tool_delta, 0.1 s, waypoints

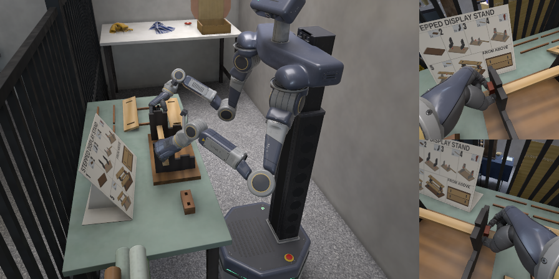R -242 798 1386, 8 88 -46, -98 -1 -20, 11, tips 15 29 124, 16 64 125, 7 45 62, -10 43 56, -22 42 51. L -180 798 1103, -10 89 45, 98 0 20, 0, tips 18 -36 123, 16 -58 124, 7 -45 63, -10 -43 56, -22 -42 51. Base. Camera 916, 0 55 84, 100 0 0

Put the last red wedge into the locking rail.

R499500494500500500511t501490500i500511500m500499505r500498504l500498504 L499501494500500500514t499514501i499486501m500499503r500502504l500502504 B500500500
